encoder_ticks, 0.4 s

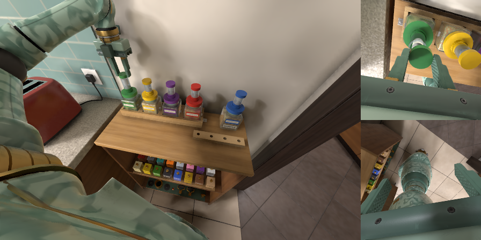R joints 160 74 -109 124 -116 151 -159, 299 -340 324, 0 -1 -100, -49 -87 1, 110. L joints 115 71 -89 88 146 -136 85, 465 470 219, 0 0 -100, 28 -96 0, 38. Torso joints 307. Base. Head 27 48. Camera 148 36 461, 59 31 -74, 46 -89 0
3874,2894,802,3460,730,3771,237,110,3355,2859,1032,3054,3710,505,3014,38,307,0,0,2048,2359,2595

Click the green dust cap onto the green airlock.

3874,2893,803,3460,730,3771,238,110,3347,2857,1038,3033,3695,508,2991,28,307,0,0,2048,2358,2594
